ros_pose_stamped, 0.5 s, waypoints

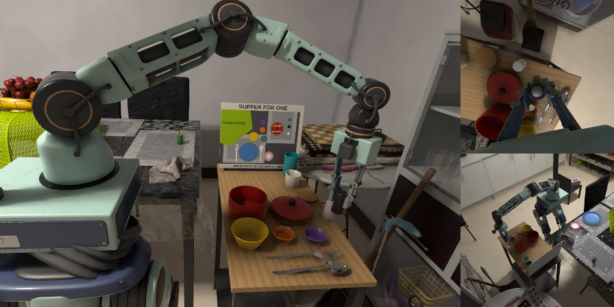R 80 -635 867, 0 1 -100, -84 -55 -1, 30. Base. Camera -494 -247 1248, 91 -12 -41, -10 -99 6
pose: {position: {x: 0.0797, y: -0.6349, z: 0.8672}, orientation: {x: -0.880, y: 0.474, z: 0.000, w: 0.003}}
gripper: {position: 0.0298}
base: {forward: 0.0000, left: 0.0000, turn_left: 0.000}

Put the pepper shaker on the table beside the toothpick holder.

pose: {position: {x: 0.1613, y: -0.5454, z: 0.8791}, orientation: {x: -0.884, y: 0.468, z: 0.004, w: 0.003}}
gripper: {position: 0.0183}
base: {forward: 0.0001, left: 0.0000, turn_left: 0.000}
